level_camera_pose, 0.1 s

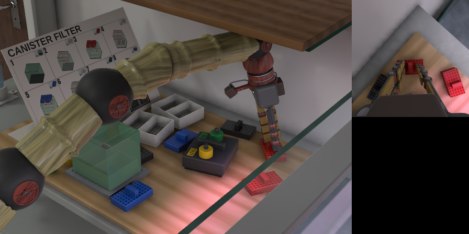R 249 775 1230, 24 97 2, 8 0 -100, 36. Base. Camera 1681, 0 50 87, 100 0 0
R562694557524597502508500400036 B500500500

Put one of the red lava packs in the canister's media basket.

R562694557525597502508500400001
